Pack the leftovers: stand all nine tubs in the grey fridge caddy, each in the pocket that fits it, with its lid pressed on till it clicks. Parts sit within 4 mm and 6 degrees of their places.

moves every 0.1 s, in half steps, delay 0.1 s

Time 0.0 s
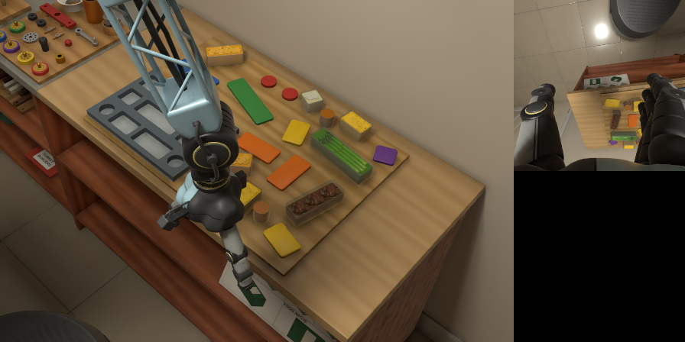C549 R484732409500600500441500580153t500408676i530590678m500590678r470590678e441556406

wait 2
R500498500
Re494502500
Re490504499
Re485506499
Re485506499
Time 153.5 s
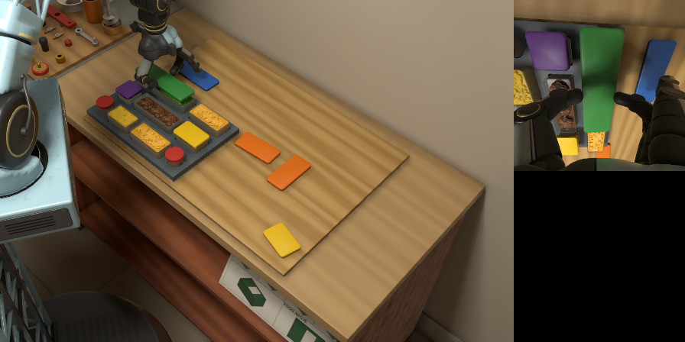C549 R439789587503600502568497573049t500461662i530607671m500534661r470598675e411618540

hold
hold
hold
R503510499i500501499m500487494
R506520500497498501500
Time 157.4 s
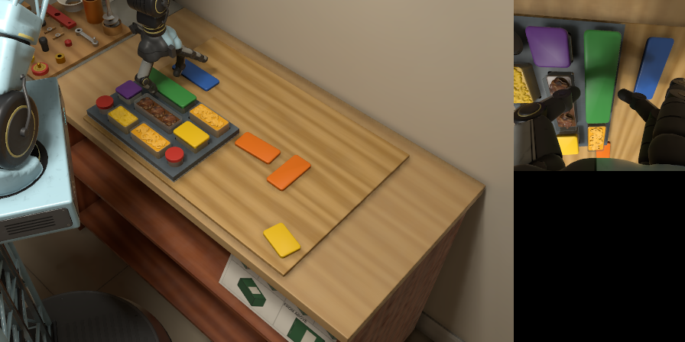C549 R440789586505600505568493573066t500455671i530621660m500543674r470625657e411616538

R504490506i500504496
R509472516i500503497
R520464535497500501500
R529472550
R539488569i500503497
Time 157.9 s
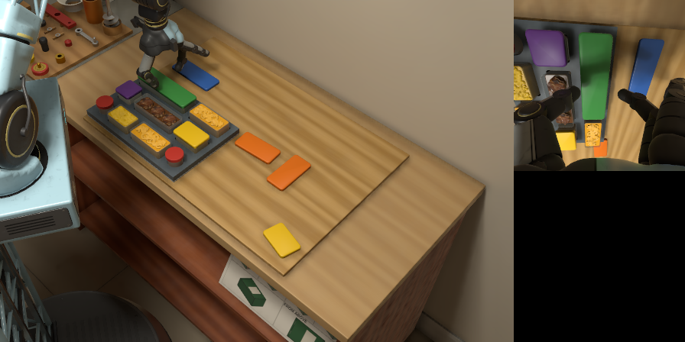C549 R443784590504600504568494573066t500455671i530619662m500543674r470625657e411615538

R548496587i500503497
R548502587499500502500i500503497
R540510573i500503497
R531522556i500503497e511550529
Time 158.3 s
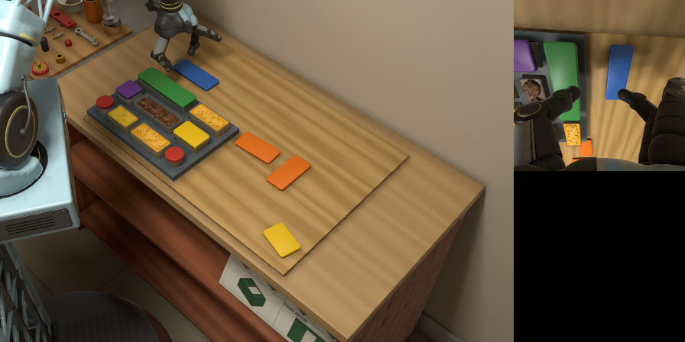C549 R451783605504600503568495573066t500455671i530618663m500543674r470625657e414622542

R523536542500500500500
R516550527i500505496
R509560516i500506495
R502548505i500505496
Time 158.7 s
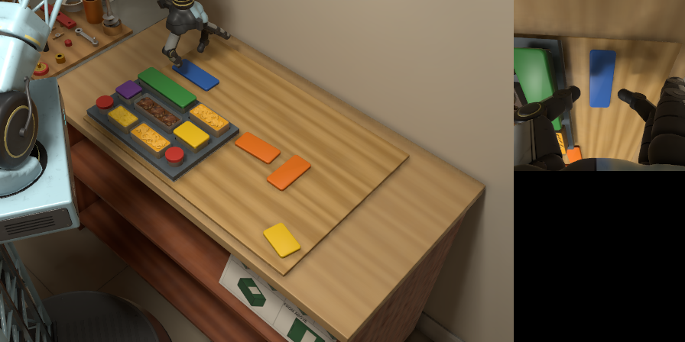C549 R456791615503600502568497573066t500455671i530617664m500543674r470625657e417635549

R500524500i500505496
Ri500505496
R501500498i500505496
hold
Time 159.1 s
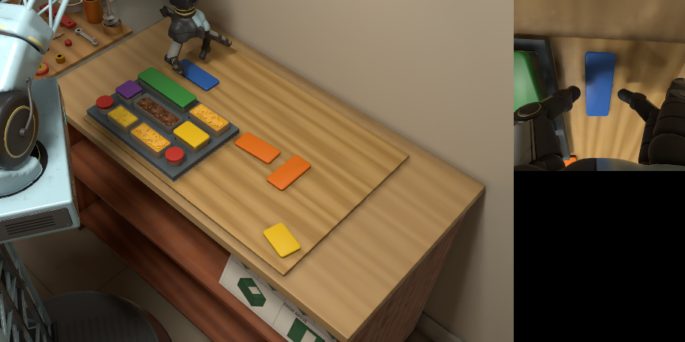C549 R456796615503600502568496573066t500455671i530621660m500543674r470625657e418637550

hold
Ri500502498
hold
hold
R509514493
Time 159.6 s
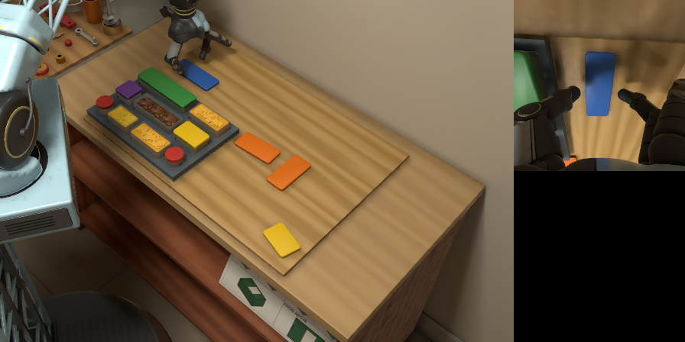C549 R456796615503600502568496573066t500455671i530623659m500543674r470625657e418638550

R515526486499502502500
R515530486
R506522496
R498516499
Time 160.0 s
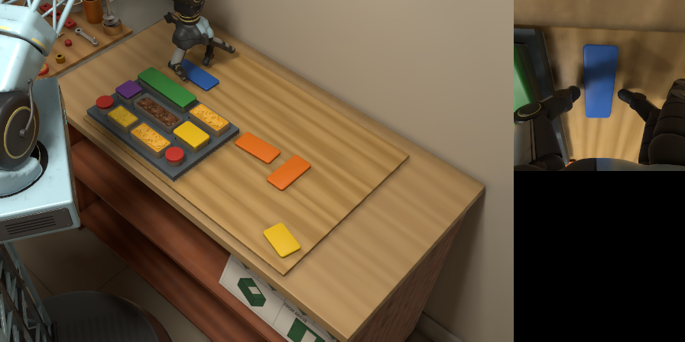C549 R459801613502600502569497573066t500455671i530623659m500543674r470625657e420640550

R497514501
R500510500
hold
hold
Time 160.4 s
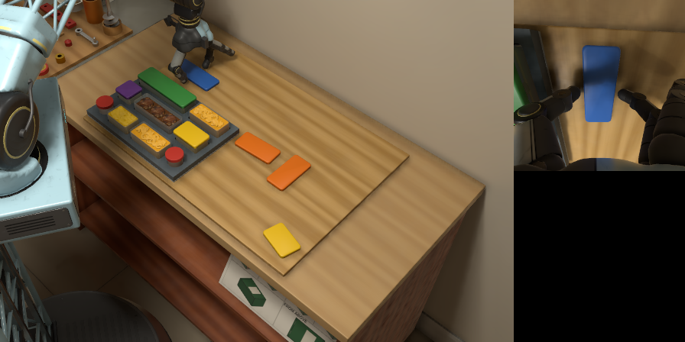C549 R458803613502600502569497573065t500455671i530623659m500543674r470625657e421642551

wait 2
R500508500t500503495i500502498m500497495
R500516500t500507489m500494489
R502520501t500510487m500491487
R502520501t500511491m500490491
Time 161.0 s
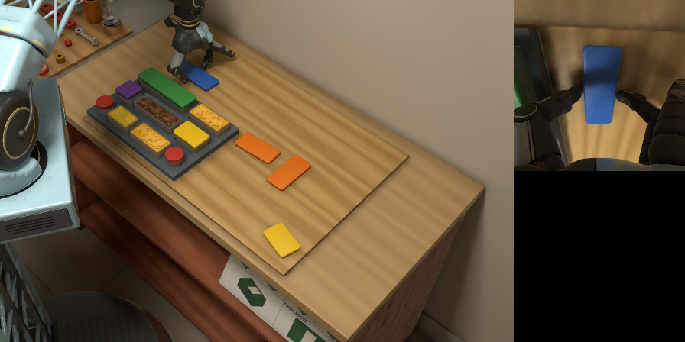C549 R458805613502600501569498573056t500459665i530622659m500538666r470625657e421643551

R500514500t500507497m500501500
Rt500502506i500501499m500497502r500498501
Rt500497509i500499501m500495501r500495504
Ri500497502m500493500r500493506
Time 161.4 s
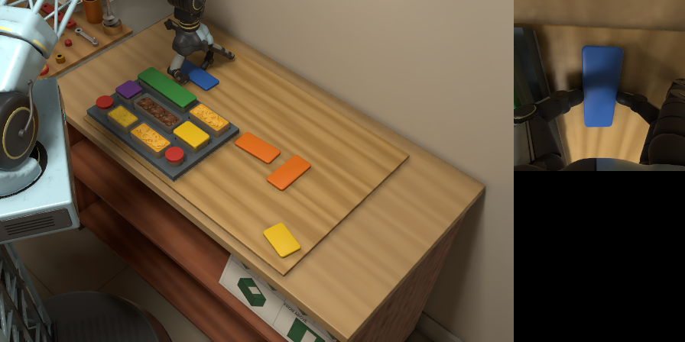C549 R458806613502600502569497573052t500461662i530621660m500537663r470622659e421644552

Ri500497502r500494505
Rt500502499i500497502m500493495r500493506
Ri500494504r500494504
Rt500501499i500506495r500506495
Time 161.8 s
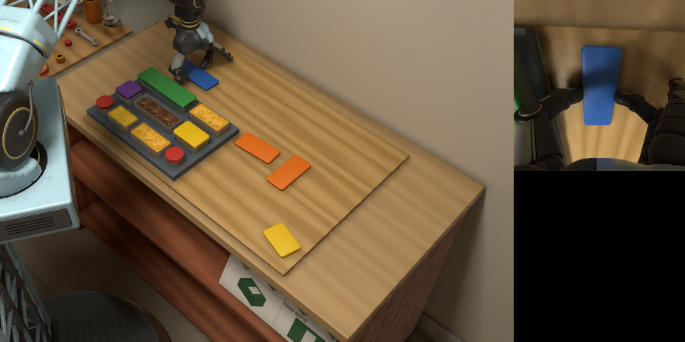C549 R458805613501600501569498573050t500461663i530617663m500535661r470615665e422645552

Rt500501501i500506495r500506496
Ri500506495r500506495
Ri500505496m500495499r500504496
Ri500503497m500496499r500502498
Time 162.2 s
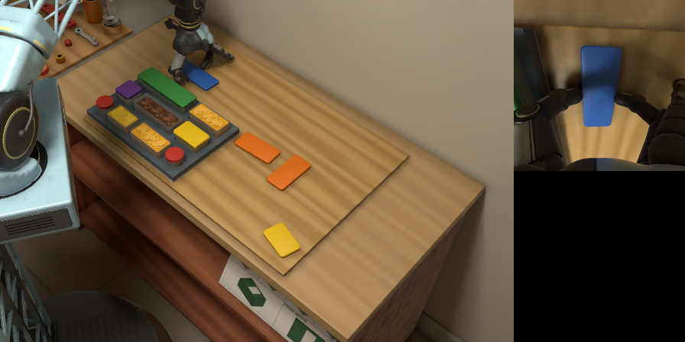C549 R458806613502600501569498573051t500460662i530623658m500534660r470618663e422645552

Rt500501501i500503497r500503498
hold
Ri500501499
Ri500500501r500502498
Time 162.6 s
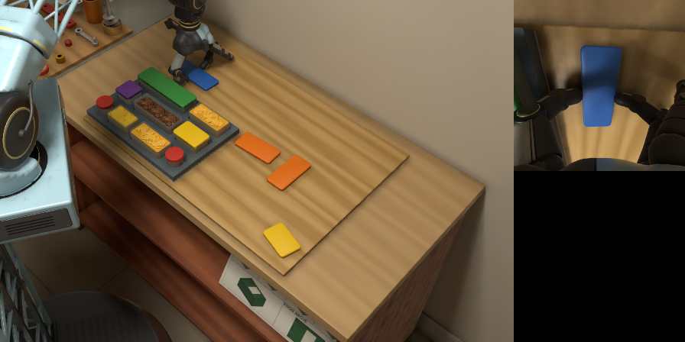C549 R458806613502600502569498573051t500460662i530626655m500534660r470621661e422645552

Rr500502498
Rt500500501i500501500r500503498
Rr500504496
Rm500497499r500503497
R501508498i500502498m500497500r500502498
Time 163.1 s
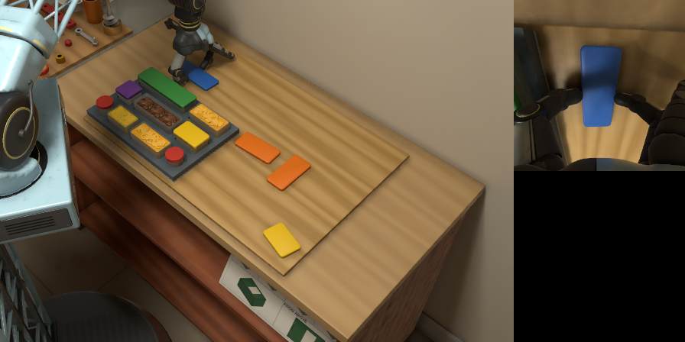C549 R458806613502600502569498573051t500460662i530626656m500534660r470623658e422645552

R501502498i500502498r500502498
R501488498
R501462498i500502498
R498434499r500502498
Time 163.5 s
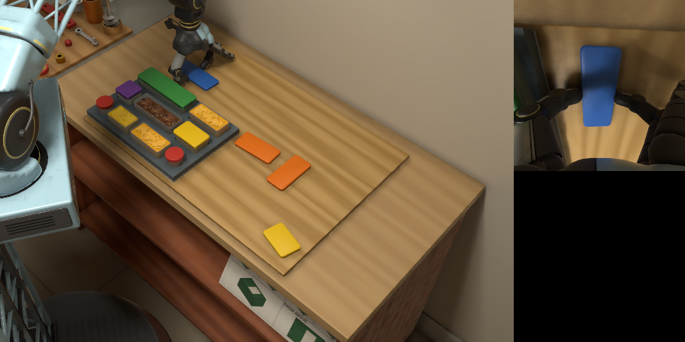C549 R458805613502600502569497573052t500459663i530627655m500534661r470621660e421642551

R498412499
R496408492t500501500r500502498
R491422478497500501500
R481446457t500501500r500502498
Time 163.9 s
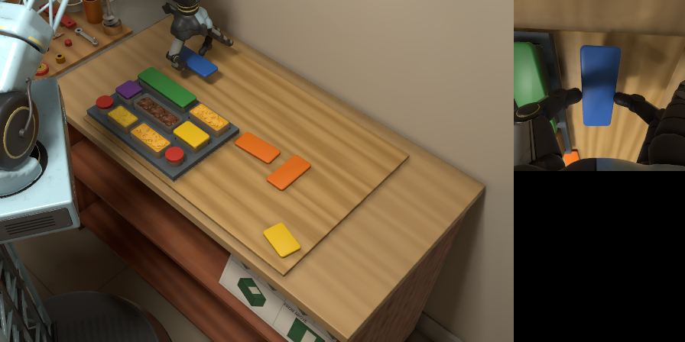C549 R458788613502600502569497573052t500459664i530628654m500533661r470620661e418629545

R471472432
R459488411497500501500
R451496392
R446500381
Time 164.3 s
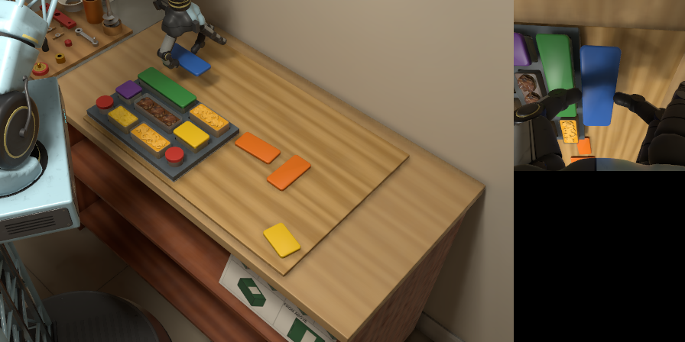C549 R451782598502600501569498573052t500459664i530628654m500533661r470618663e415617538

R444500376
R445502379497500501500
R454506397497500503500
R463516417
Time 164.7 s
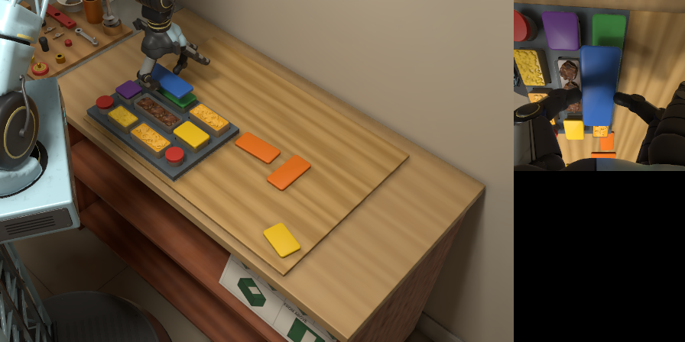C549 R440782574502600501569498573052t500459664i530628654m500533661r470618663e414608530

R477532445
R486542467
R494532487497500501500
hold
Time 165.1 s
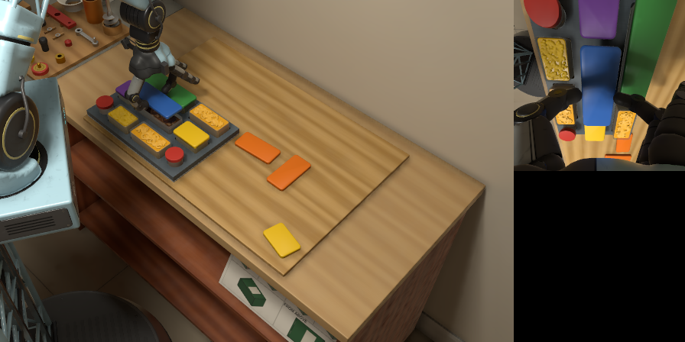C549 R436788564501600500569499573052t500459664i530628654m500533661r470618663e416609531

R500500500
hold
hold
hold
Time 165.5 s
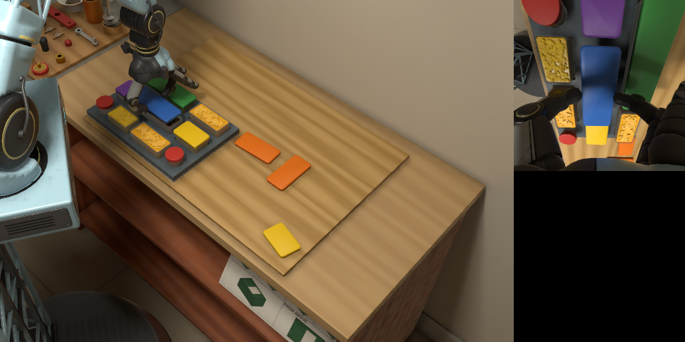C549 R436789563500600500569500573052t500459664i530628654m500533661r470618663e417610532

hold
R504510501496498501500
R506520502494498500500
R503524503
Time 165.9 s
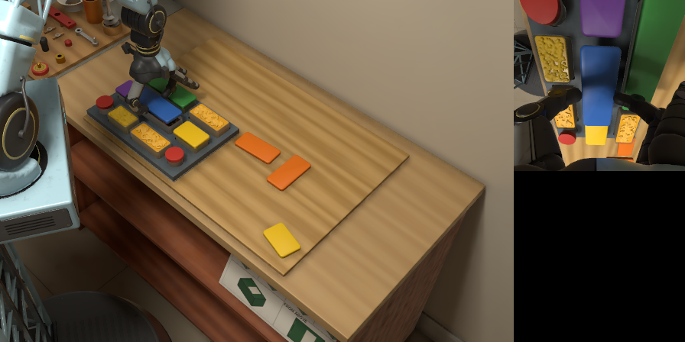C549 R436791564500600497568502573052t500459664i530628654m500533661r470618663e416613534

R502518501
R501508496500500500500
R501504492
R500502489
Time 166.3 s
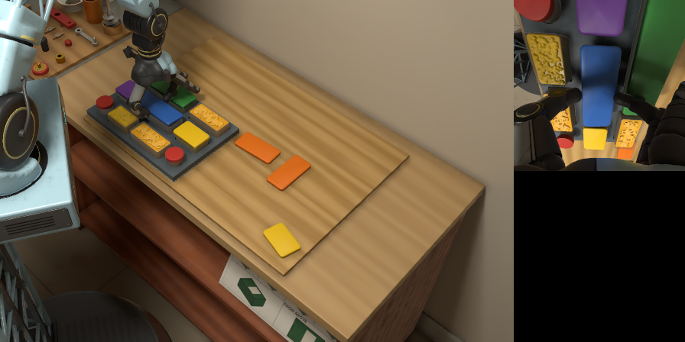C549 R436794563500600496568503573051t500459664i530628654m500533661r470618663e417614536

R499502491503500499500r500502498
Rt500501500i500501499
R499502496505500498500
R499504497505500498500r500503498
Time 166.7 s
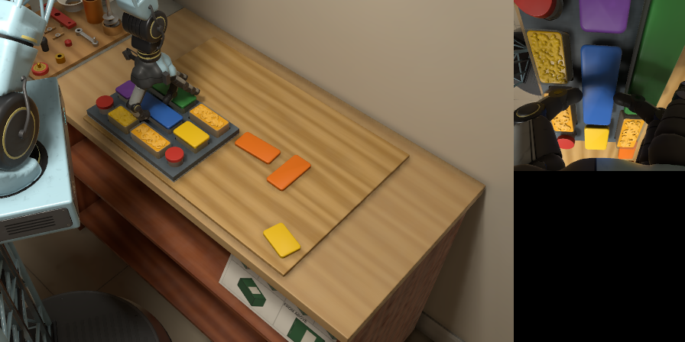C549 R436794562501600498568500574051t500459664i530629653m500533661r470617664e417614535

R499504497505500498500
hold
Rr500502498
R500500500t500501501r500502498
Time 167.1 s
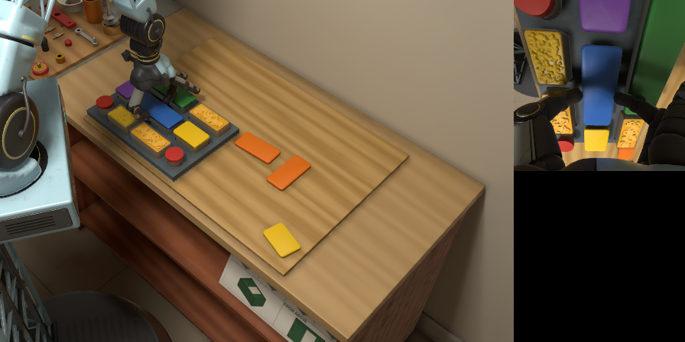C549 R436794562502600501568498574051t500459664i530629653m500534661r470619662e418614535

Rr500503498
Rr500505496
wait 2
Rm500499500r500501499
R500498500t500500499m500500501r500499501
R500496500t500499501m500501501
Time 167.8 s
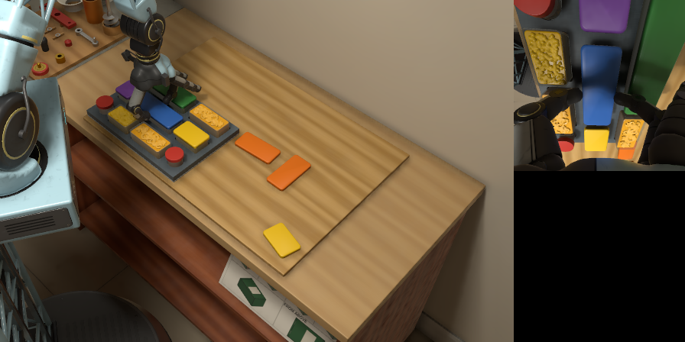C549 R436794562502600501568498574051t500459665i530629653m500534661r470623658e418614535

R500494500t500499502m500501502
R501490498m500501503
R501484498t500496505i500498502m500506508r500501499
R500478500t500496506i500497503m500508510r500502498
